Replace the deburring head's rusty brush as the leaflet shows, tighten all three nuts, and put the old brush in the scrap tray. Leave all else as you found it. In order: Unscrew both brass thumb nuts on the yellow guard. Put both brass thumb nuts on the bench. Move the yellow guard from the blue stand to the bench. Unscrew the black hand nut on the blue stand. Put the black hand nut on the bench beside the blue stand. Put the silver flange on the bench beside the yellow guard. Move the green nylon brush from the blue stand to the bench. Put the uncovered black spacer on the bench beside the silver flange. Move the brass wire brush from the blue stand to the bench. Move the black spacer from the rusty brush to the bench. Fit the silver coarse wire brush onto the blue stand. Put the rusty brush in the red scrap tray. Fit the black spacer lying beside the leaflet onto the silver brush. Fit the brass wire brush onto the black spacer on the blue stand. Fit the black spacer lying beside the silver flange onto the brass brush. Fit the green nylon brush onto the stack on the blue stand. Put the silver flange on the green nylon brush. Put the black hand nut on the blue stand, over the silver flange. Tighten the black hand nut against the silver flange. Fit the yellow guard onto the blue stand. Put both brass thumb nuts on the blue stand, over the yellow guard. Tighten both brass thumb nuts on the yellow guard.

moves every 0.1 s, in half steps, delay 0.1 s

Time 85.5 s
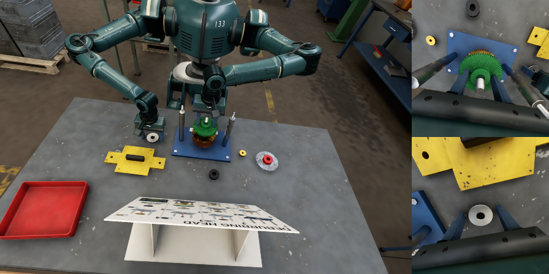C551 R463677383500600500400500506069e401602420 L518645381500600500400500507045e590576397

hold
hold
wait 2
R500484500 L500470500
R500464500500500500484 L500438500
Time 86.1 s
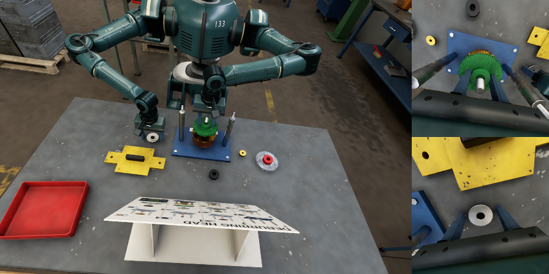C551 R463676383500600500400500506069e401601420 L518643381500600500400500507041e590575398

R503440497 L500412500
R507424496 L501408504
R517412489 L506422517e508458517
R526408483 L511448537e517468517
